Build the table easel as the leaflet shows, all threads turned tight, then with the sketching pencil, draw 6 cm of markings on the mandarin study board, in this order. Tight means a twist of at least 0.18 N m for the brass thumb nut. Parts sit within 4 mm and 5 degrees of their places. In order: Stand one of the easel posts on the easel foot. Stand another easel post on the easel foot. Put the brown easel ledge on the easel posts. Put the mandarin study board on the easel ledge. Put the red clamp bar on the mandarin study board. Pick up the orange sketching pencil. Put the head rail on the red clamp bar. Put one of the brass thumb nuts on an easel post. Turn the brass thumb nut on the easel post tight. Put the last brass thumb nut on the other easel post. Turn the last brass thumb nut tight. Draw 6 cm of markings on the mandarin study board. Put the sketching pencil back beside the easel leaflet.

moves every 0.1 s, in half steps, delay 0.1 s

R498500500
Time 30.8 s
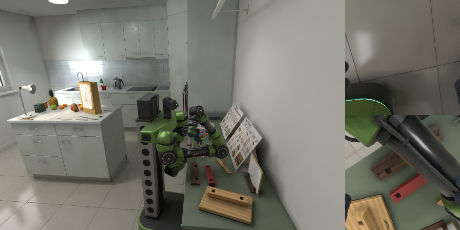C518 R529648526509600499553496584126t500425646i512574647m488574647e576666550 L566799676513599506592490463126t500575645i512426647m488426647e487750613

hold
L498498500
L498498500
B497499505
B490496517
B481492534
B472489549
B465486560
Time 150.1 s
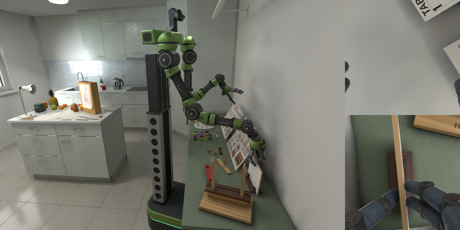C518 R621665501491596475401494512002t500491646i512510646m488510647e530595552 L639600661573550455482579559126t500575645i512426647m488426647e528605672

Rt500530481i500476488m500477488
R498496500t500528481
R498492500t500528482i500476487
R498484500
R498472502
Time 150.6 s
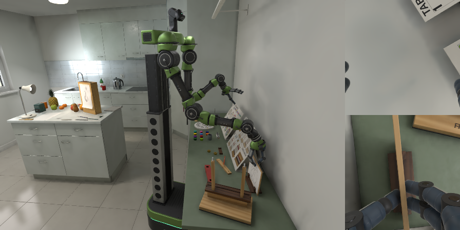C518 R621665501491596475401494512000t500493644i512509646m488509646e530595552 L639600660573550455482579559126t500575645i512426647m488426647e528605672

R498462502
R498450502
R498442500
R498430500
R498424500
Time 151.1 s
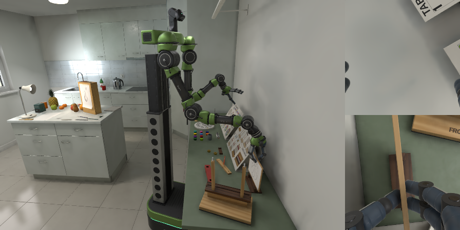C518 R621658501491596475401494512000t500493644i512509646m488510646e529595552 L639600660573550455482579559126t500575645i512426647m488426647e528605672

R498430500
R498446500
R498466502
hold
Rt500527483m500477488
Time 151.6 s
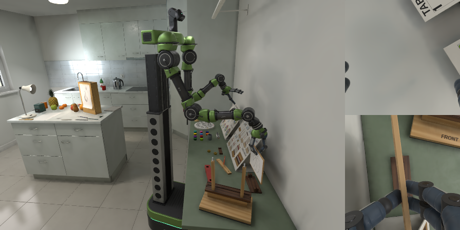C518 R621645501491596475401494512000t500493644i512509646m488510646e529596552 L639600661573550455482579559126t500575645i512426647m488426647e528605672

hold
R498498500
hold
hold
hold
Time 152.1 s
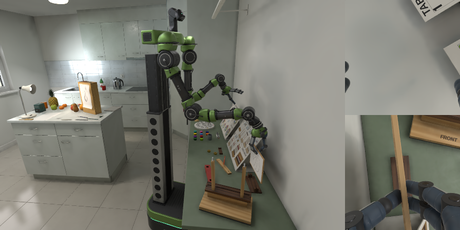C518 R621645501491596475401494512000t500493644i512509646m488510646e529595552 L639600660573550455482579559126t500575645i512426647m488426647e528605672

hold
hold
hold
hold
hold
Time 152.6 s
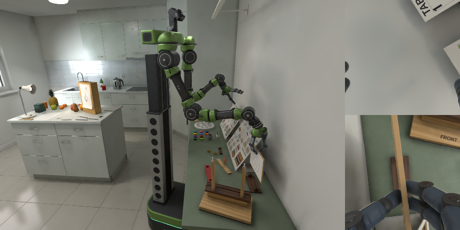C518 R621645501491596475401494512000t500493644i512509646m488510646e529595552 L639600660573550455482579559126t500575645i512426647m488426647e528605672

hold
hold
hold
hold
hold
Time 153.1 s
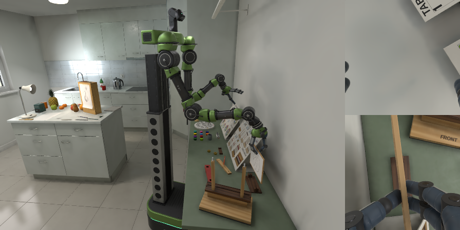C518 R621645501491596475401494512000t500493644i512509646m488510646e529595552 L639600660573550455482579559126t500575645i512426647m488426647e528605672

Rt500526484m500477487
hold
hold
hold
hold
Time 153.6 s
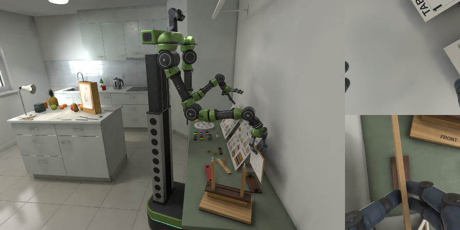C518 R621645501491596475401494512000t500493644i512509646m488509646e529595552 L639600660573550455482579559126t500575645i512426647m488426647e528605672

hold
hold
hold
hold
hold
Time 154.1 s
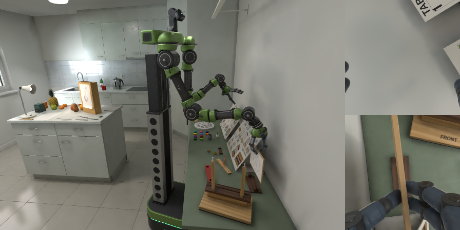C518 R621645501491596475401494512000t500493644i512509646m488509646e529595552 L639600660573550455482579559126t500575645i512426647m488426647e528605672

hold
hold
hold
hold
hold
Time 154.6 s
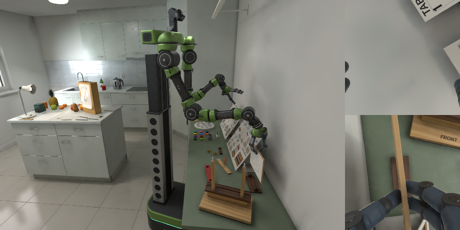C518 R621645501491596475401494512000t500493644i512509646m488509646e529595552 L639600660573550455482579559126t500575645i512426647m488426647e528605672

hold
hold
hold
hold
hold
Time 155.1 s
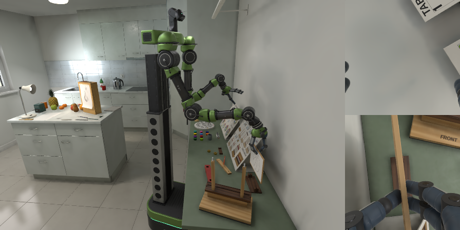C518 R621645501491596475401494512000t500493644i512509646m488509646e529595552 L639600660573550455482579559126t500575645i512426647m488426647e528605672

hold
hold
hold
hold
hold
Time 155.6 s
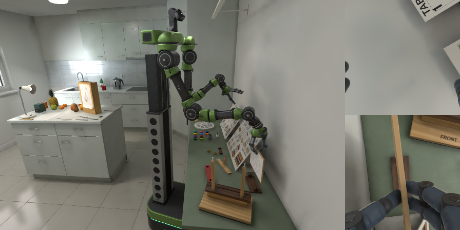C518 R621645501491596475401494512000t500493644i512509646m488509646e529595552 L639600660573550455482579559126t500575645i512426647m488426647e528605672

hold
Rt500525485i500475486m500476487
hold
hold
R496498500498494502500
